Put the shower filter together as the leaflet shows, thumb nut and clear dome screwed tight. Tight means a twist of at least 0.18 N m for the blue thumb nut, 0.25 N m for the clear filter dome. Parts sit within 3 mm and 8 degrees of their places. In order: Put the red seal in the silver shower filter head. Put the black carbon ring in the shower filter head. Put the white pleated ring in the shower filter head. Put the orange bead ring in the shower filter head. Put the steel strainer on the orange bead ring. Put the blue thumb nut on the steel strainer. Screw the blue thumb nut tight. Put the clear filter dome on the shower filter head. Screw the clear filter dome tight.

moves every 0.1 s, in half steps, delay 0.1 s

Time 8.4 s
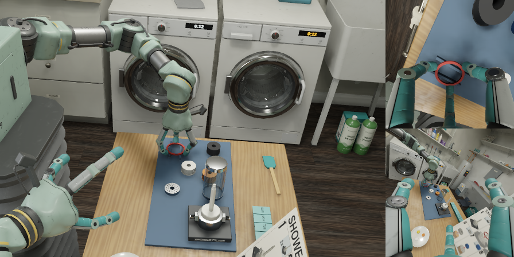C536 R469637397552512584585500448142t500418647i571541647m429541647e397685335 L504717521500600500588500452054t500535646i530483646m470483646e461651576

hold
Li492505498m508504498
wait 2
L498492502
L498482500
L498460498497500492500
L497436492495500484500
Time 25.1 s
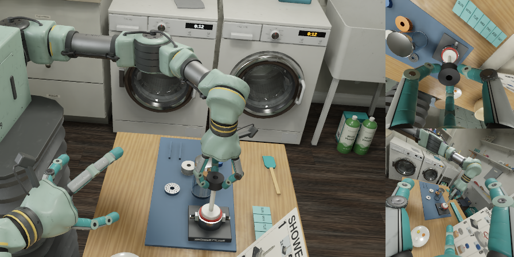C536 R469637396552512584585500448142t500418647i571541647m429541647e397685335 L529682447499600500588501452038t500525646i523486646m476486646e485627503

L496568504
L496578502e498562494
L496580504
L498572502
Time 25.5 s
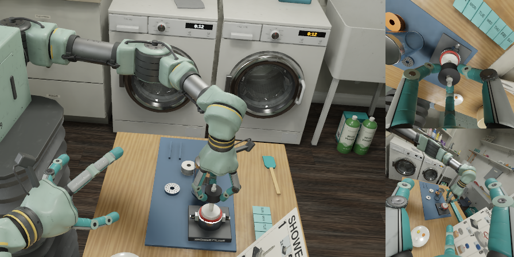C536 R469637396552512584585500448142t500418647i571541647m429541647e397685335 L529694447499600500588501452038t500526646i523486646m476487646e485636503

L498552504
L496530502t500493498i490505496m511505496
L496512502t500497499i496502499m504502499
Lt500501500i501500500m499500500
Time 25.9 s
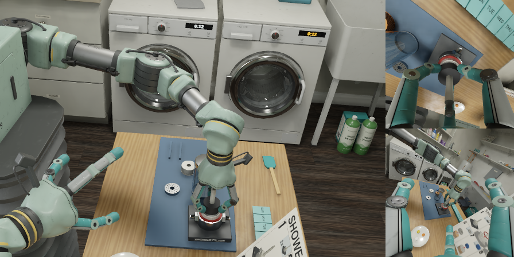C536 R469637396552512584585500448142t500418647i571541647m429541647e397685335 L529702447499600500588501453038t500526647i524486646m476487646e485640503

Lt500502500i502499500m498499500
Lt500503500i503498500m497498500
Lt500504500i503498500m497498500
Lt500508500i506497500m495496500
Li504498500m496497500
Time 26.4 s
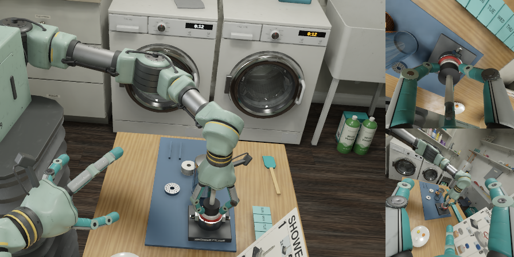C536 R469637396552512584585500448142t500418647i571541647m429541647e397685335 L529702447499600500588500453047t500530647i527484647m472484647e485640502

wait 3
Li501500500
hold
hold
L496490504i501499500
L496478504500498498500
